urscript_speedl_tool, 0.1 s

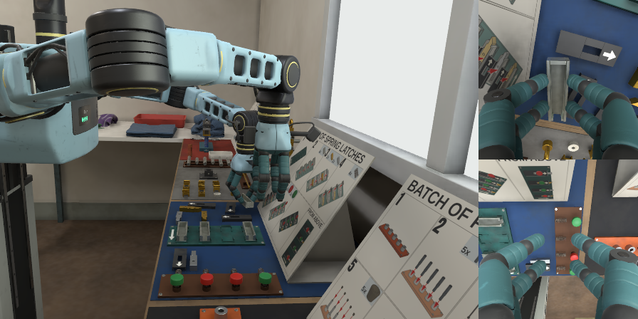R 67 228 703, 0 100 0, 10 0 -100, 29, tips 19 -23 131, 19 23 131, -19 23 131, -19 -23 131. L 32 369 1060, 1 100 0, -94 0 -34, 18, tips 19 17 130, 19 -18 131, -19 -18 131, -19 16 130. Base. Camera 419, 1 24 97, 100 -4 0

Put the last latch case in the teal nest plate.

speedl(in_tool([0.000, 0.000, 0.000, 0.00, 0.00, 0.00]), a=5) # right
rq_move(189) # right
set_thumb([0.000, 0.000, 0.000]) # right
set_index([0.000, 0.000, 0.000]) # right
set_middle([0.000, 0.000, 0.000]) # right
set_ring([0.000, 0.000, 0.000]) # right
speedl(in_tool([0.069, 0.085, -0.022, 0.01, -0.01, -1.79]), a=5) # left
rq_move(246) # left
set_thumb([0.000, 0.000, 0.000]) # left
set_index([0.000, 0.000, 0.000]) # left
set_middle([0.000, 0.000, 0.000]) # left
set_ring([0.000, 0.000, 0.000]) # left
set_base([0.000, 0.000, 0.00])
